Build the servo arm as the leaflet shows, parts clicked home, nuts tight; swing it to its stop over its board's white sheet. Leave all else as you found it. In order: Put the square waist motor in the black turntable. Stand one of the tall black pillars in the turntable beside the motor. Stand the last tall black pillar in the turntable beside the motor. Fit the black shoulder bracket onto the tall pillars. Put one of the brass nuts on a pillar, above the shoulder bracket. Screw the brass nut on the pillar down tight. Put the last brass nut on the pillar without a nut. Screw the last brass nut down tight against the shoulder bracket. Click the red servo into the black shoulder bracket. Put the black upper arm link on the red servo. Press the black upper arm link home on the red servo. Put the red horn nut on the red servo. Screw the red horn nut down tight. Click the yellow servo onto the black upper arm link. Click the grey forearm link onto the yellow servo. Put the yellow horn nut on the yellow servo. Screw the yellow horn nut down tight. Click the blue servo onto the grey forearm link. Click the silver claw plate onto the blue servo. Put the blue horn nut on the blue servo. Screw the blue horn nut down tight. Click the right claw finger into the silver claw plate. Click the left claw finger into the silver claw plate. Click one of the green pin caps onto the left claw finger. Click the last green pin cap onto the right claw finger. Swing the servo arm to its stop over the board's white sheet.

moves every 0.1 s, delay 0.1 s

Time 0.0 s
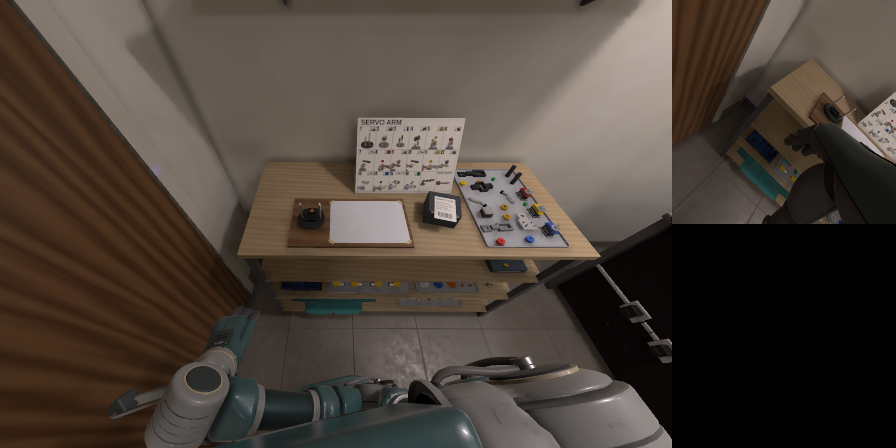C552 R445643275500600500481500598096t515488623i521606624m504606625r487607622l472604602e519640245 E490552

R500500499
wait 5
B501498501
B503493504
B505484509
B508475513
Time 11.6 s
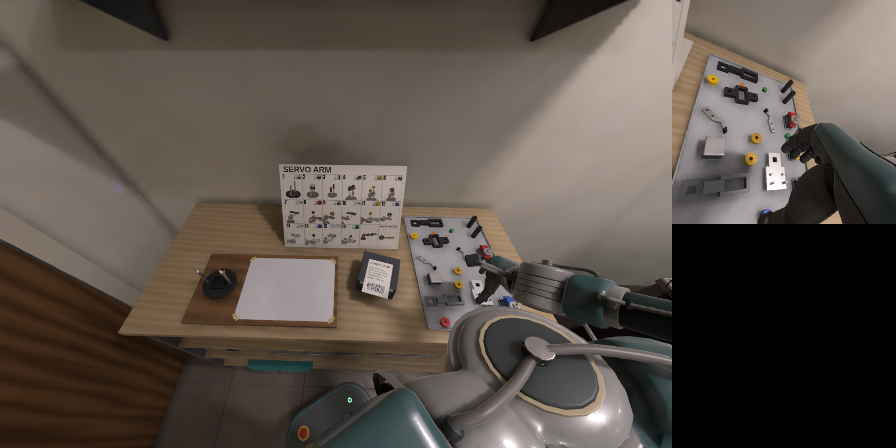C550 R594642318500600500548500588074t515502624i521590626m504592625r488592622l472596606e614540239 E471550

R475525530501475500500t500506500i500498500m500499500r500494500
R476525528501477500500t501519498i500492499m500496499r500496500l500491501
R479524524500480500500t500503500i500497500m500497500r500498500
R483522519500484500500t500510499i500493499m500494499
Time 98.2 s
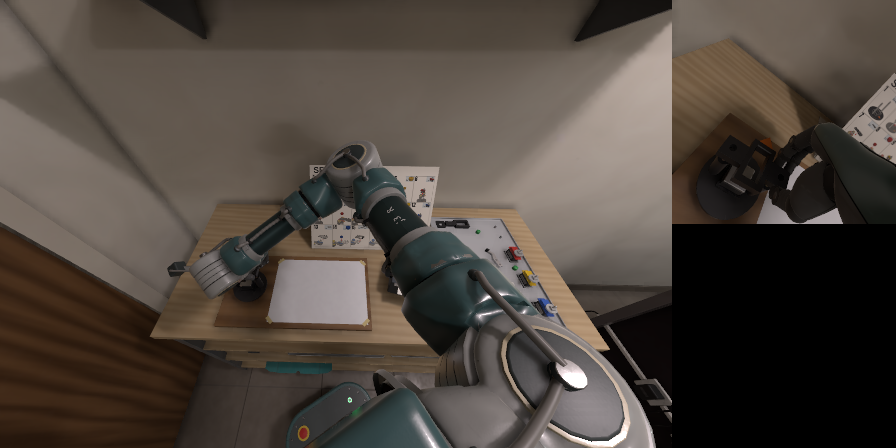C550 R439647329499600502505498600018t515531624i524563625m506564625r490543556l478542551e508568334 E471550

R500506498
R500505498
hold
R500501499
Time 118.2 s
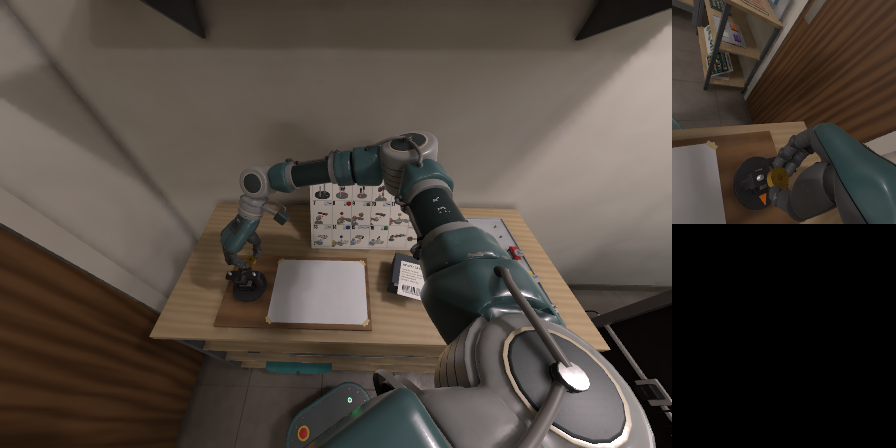C550 R437634331501600499433500426018t514530624i524564625m506562624r490542556l478542551e532565338 E471550

R464509496501467501500e430514483
R472511497501472501500e439513479
R482515498501480500500e452513480
R490518498501488500500e467512484
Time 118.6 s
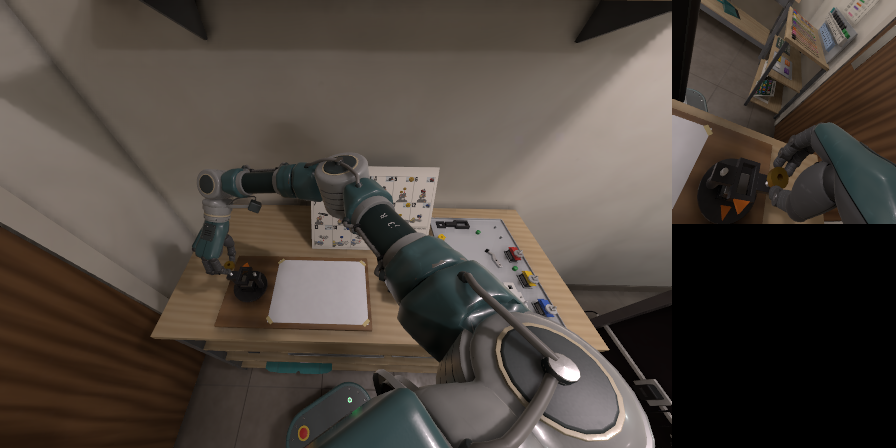C550 R423640330500600499474499404018t514530624i524564625m506562624r490542556l478542551e503572331 E471550

R496512499t501509498i499493498m501498500
R500503499501499500500
hold
R500499499
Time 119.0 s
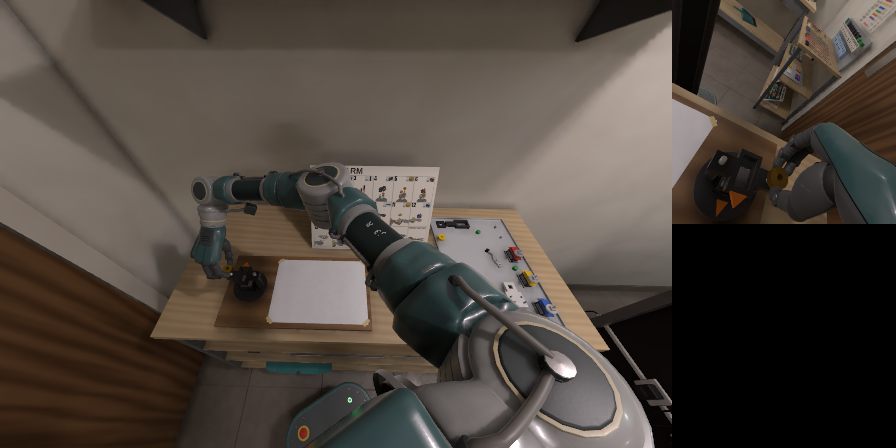C550 R422644330500600499481499402019t514530624i524564625m506563625r490542556l478542551e495575327 E471550

R500500499500500500500
hold
R500499498
R499499497
R499499496
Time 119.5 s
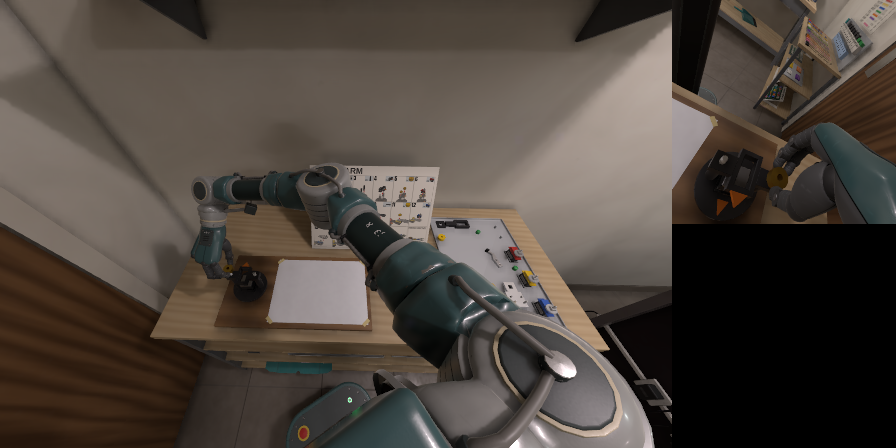C550 R422644330500600499481499402019t514530624i524564625m507563625r490542556l478542551e495575327 E471550

R499499496
Rt503509497m500497498
hold
hold
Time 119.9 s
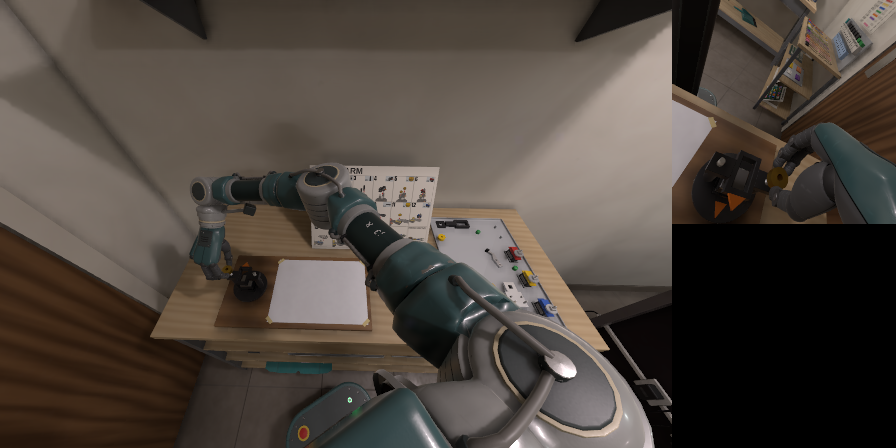C550 R421644329500600499481499402019t514530624i524564625m507563625r490542556l478542551e495575327 E471550

hold
hold
R501500498
R501500497
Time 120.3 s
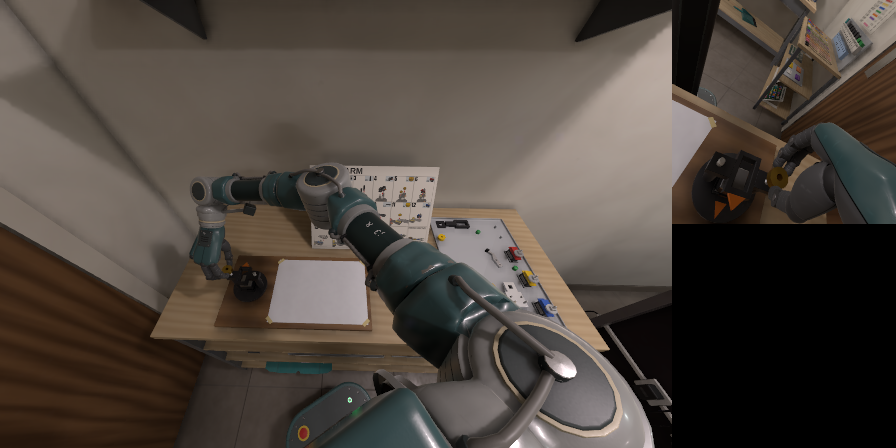C550 R421644329500600499481499402019t515530624i524564625m507563624r490542556l478542551e495575327 E471550

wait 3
R500499499
R501500499
R500501499
R500503499
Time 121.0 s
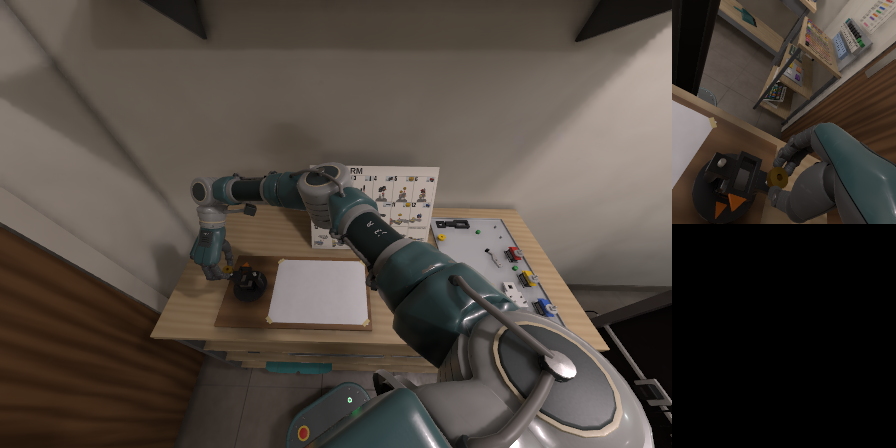C550 R422644329500600499481499402019t515530624i524564625m507563624r490542556l478542551e495575327 E471550

R500503498
R500503498
hold
Rt501509498m500498500
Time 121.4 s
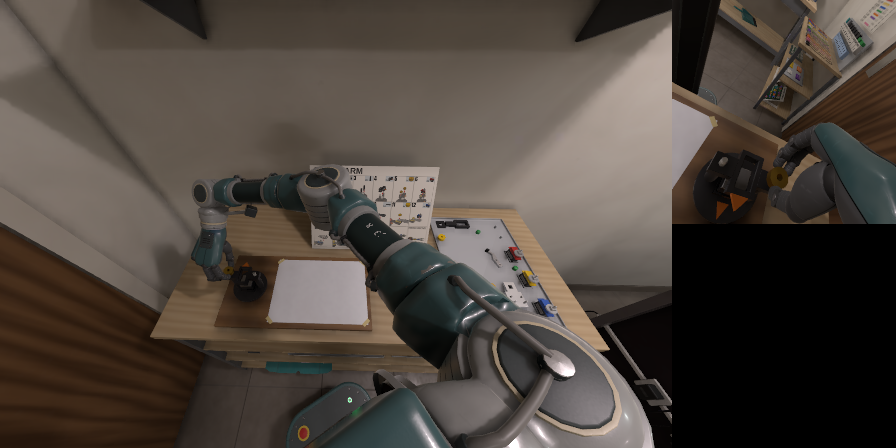C550 R422645329500600499481499402019t515530624i524564625m507563624r490542556l478542551e495576327 E471550

hold
hold
R500502498
R500503498501502500500
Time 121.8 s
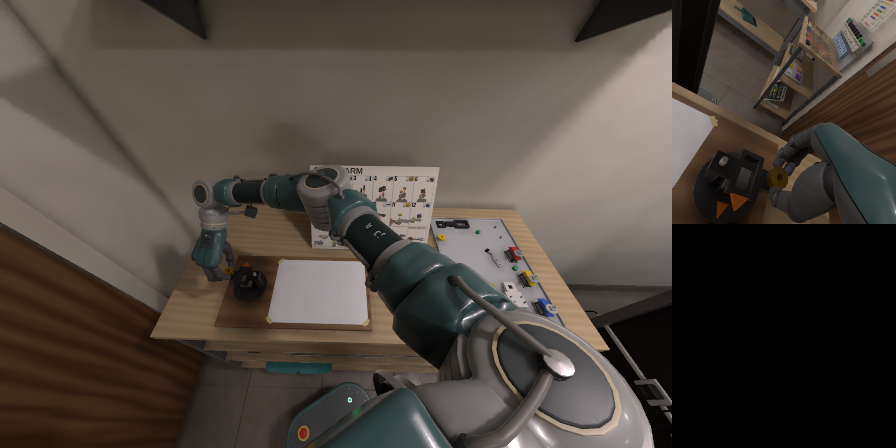C550 R422645329500600499481499402019t515530624i524564625m507563625r490542556l478542551e495576327 E471550

R500503499501515500500
R501501499500529500500
R502500498500535501500e536496516
R501500498500536500500t503511497i499493498
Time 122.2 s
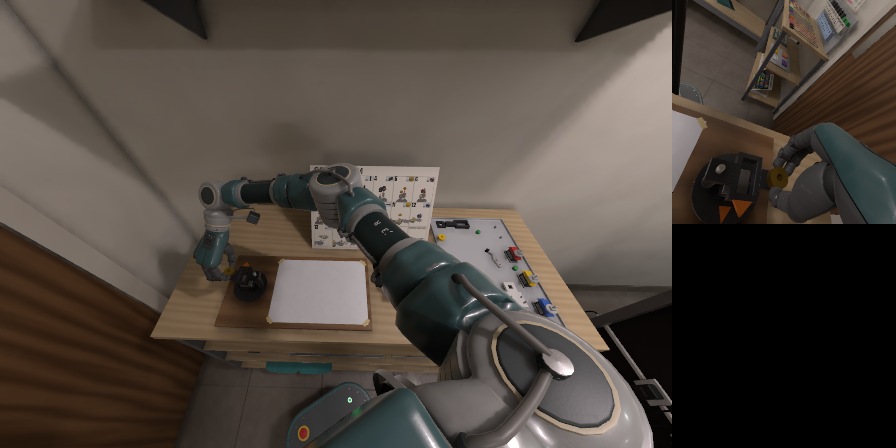C550 R422647329500600500460500408019t514530624i524564625m507563625r490542556l478542551e502577330 E471550

R501500499500534500500t504512497m499496498
R501500498500531500500t505514497i499492498e523489508
R501501498500529500500
R501501499500528500500
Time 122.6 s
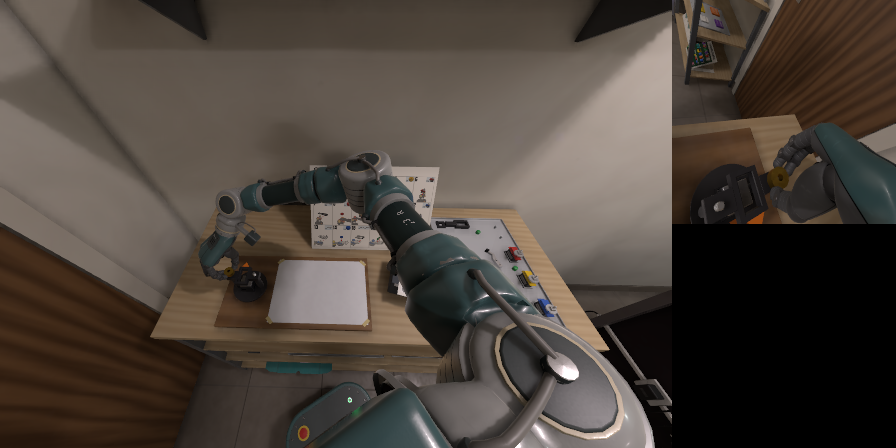C550 R422647329500600500420500440018t513530624i524564625m506563625r490542556l478542551e515572335 E471550

R501501498500526500500i498491497e504475503
R501501498500524500500
R501501498501522500500
R501501498501521500500
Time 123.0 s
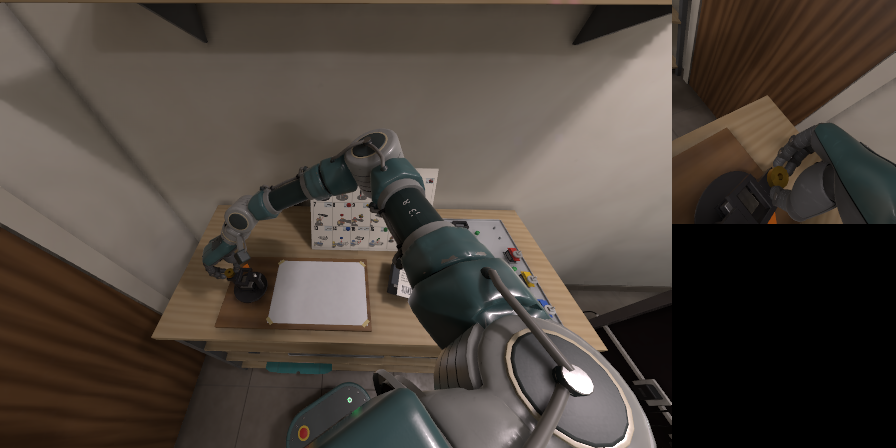C550 R422648330500600500403500475018t513531624i524564625m506563625r490542556l478542551e517563337 E471550

R501501499500518499500
R502501498500516499500e488483495
R502501497500515499500t505512496m500495498
R501501497500519499500
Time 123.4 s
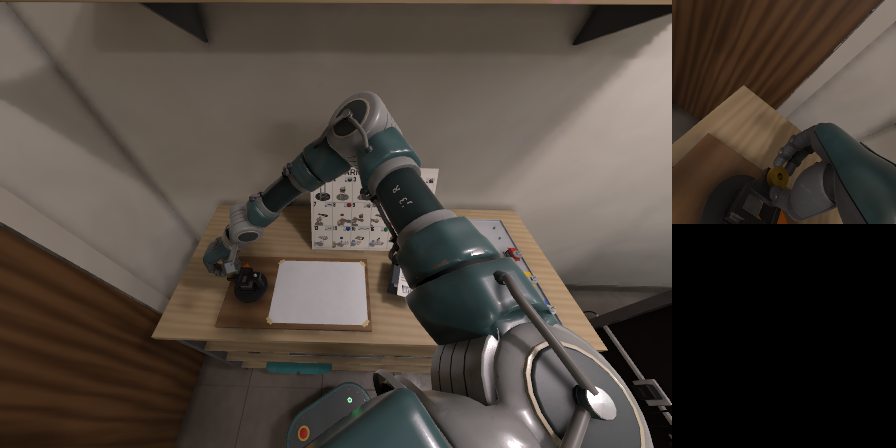C550 R422647330500600501400500506018t513531624i524564625m506563625r490542556l478542551e512549335 E471550

R501501497500524500500
R501501497500529500500e507526503
R500501497501532500500
R499500497501536499500
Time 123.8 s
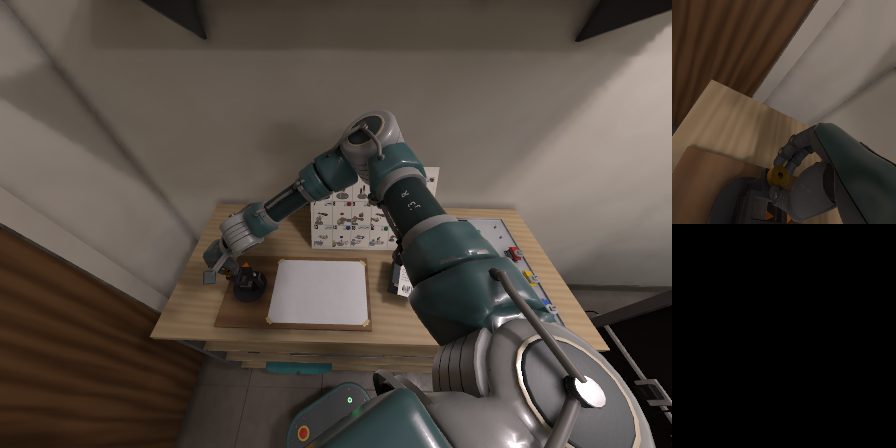C550 R422646330500600500407500537018t514532624i524565625m506563625r490542556l478542551e515557336 E471550

R499500498500539499500e483516495
R499500498500542500500
R499500498501546499500e467514488
R499500498500549499500
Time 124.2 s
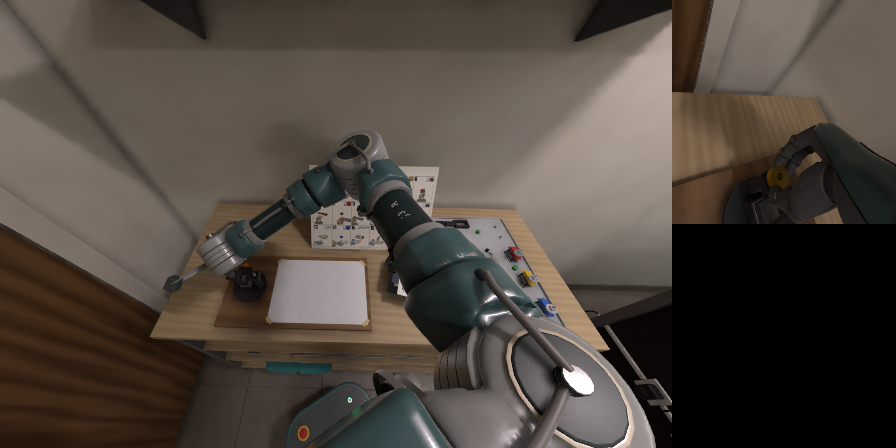C550 R422647330499600500449499586018t515531624i524564625m506562624r490542556l478542551e505567333 E471550

R499500498500550499500e463518482
R499500498500550499500
R499499498500550499500e465517478
R498499498500551499500e468524475
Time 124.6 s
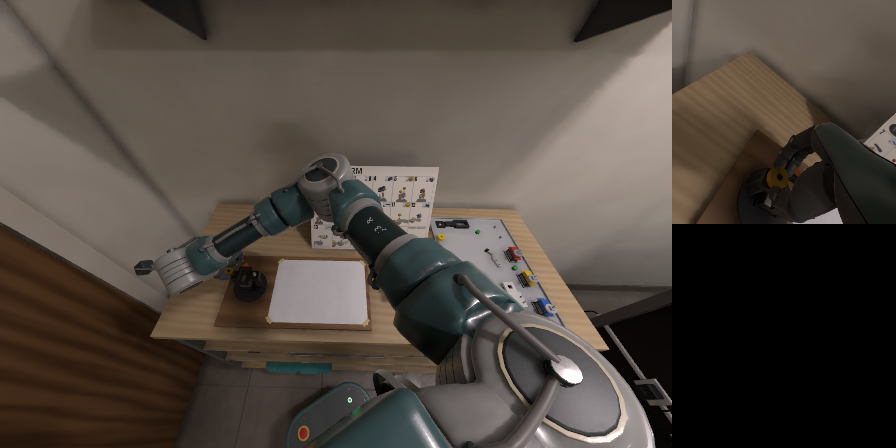C550 R422647329499600500511500599018t514530624i524564625m506562624r490542556l478542551e494573328 E471550

R498499498500550499500
R499499498500535499500
R499499498500515499500
hold
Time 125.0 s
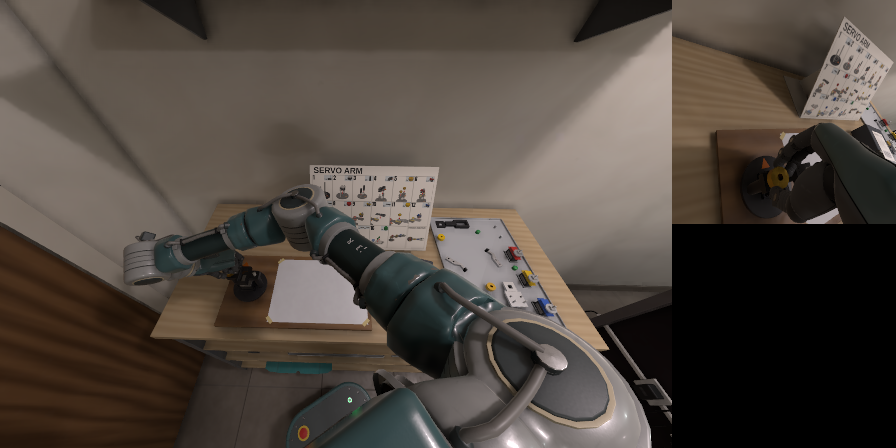C550 R422647329500600501570500571018t514530624i524564625m506562624r490542556l478542551e484581319 E471550

hold
Rt504509498i499494498m500498499
R499498499499497500500t501502500i500499500m500499500
R499497499499490500500t500499500i500501500m500501500
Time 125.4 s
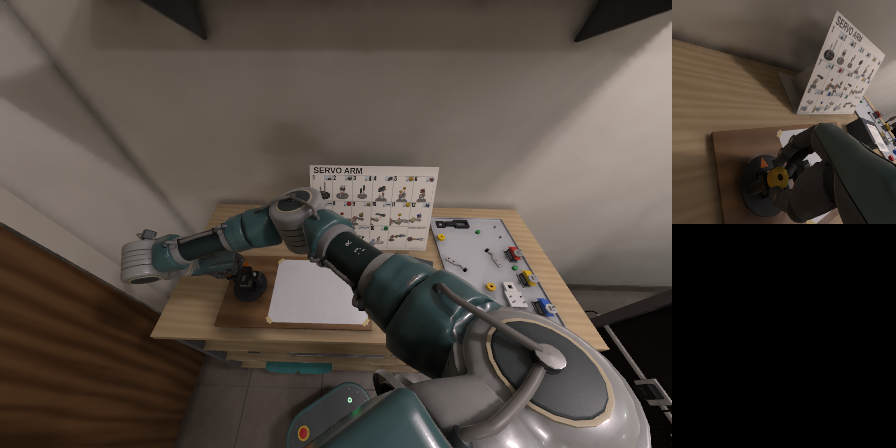C550 R422647329500600501572500569018t514530624i524564625m506563624r490542556l478542551e483581318 E471550

R499497499500481499500t500498500i500501500m500501500
R499497499500466499500t500498500i500501500m500502500
R500498498499453500500t500498500i500502500m500502500
R501498498499447500500t500497500i500503500m500502499e536482525
